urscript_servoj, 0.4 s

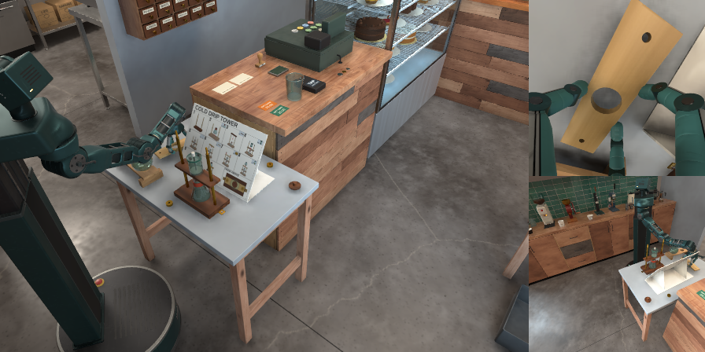R joints -47 53 51 36 -86 118, 429 475 40, 0 0 -100, 39 -92 0, 69, tips 0 -49 152, 34 20 151, -34 20 151. Torso joints 502. Base. Camera 423 -1113 1181, 20 72 -66, 96 -29 -3
servoj([-0.8275, 0.9326, 0.8829, 0.6265, -1.5023, 2.0561])
rq_move(137)
set_thumb([0.000, -0.049, 0.152])
set_index([0.034, 0.020, 0.151])
set_middle([-0.034, 0.020, 0.151])
set_torso([0.502])
set_base([0.000, 0.000, 0.0000])

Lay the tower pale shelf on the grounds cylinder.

servoj([-0.8309, 0.9247, 0.9029, 0.6223, -1.5054, 2.0728])
rq_move(162)
set_thumb([0.000, -0.026, 0.148])
set_index([0.026, 0.006, 0.148])
set_middle([-0.026, 0.005, 0.148])
set_base([0.000, 0.000, -0.0003])
